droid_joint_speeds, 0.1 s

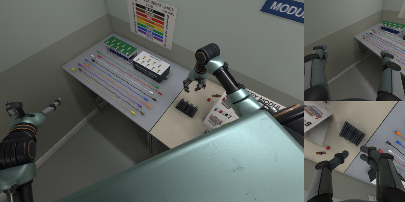R joints 6 38 106 41 -108 -55, 430 -400 201, 0 0 -100, 43 91 0, 28, tips 0 -23 146, 12 22 146, -12 22 146. L joints -13 17 136 0 -55 92, 525 284 350, 93 4 -36, -5 -97 -25, 126, tips 0 75 145, 12 -74 147, -12 -74 147. Torso joints 935. Base. Camera 110 -24 801, 48 -20 -86, -39 -92 0

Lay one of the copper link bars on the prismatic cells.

[-0.05, 0.04, 0.09, 0.04, 0.00, 0.06, 0.78, 0.000, 0.000, 0.000, 0.000, 0.000, 0.000, 0.000, 0.000, 0.000, -0.06, 0.11, 0.05, 0.00, 0.02, 0.12, 0.00, 0.000, 0.000, 0.000, 0.000, 0.000, 0.000, 0.000, 0.000, 0.000, 0.000, 0.000, 0.000, 0.00]
